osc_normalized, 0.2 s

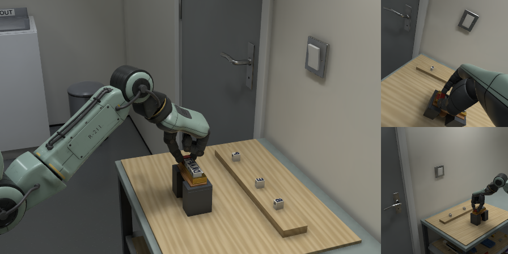R 563 145 119, 7 20 -98, 99 -14 4, 5, tips 20 41 148, 21 75 150, 9 54 76, -14 52 67. Base. Camera 151 -805 676, 37 83 -42, 91 -40 1

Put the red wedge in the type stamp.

[0.000, 0.000, 0.000, 0.000, 0.000, 0.000, 1.00, -0.009, -0.038, 0.010, -0.007, 0.032, 0.011, 0.000, 0.000, 0.000, 0.000, 0.000, 0.000, 0.000, 0.000, 0.000]
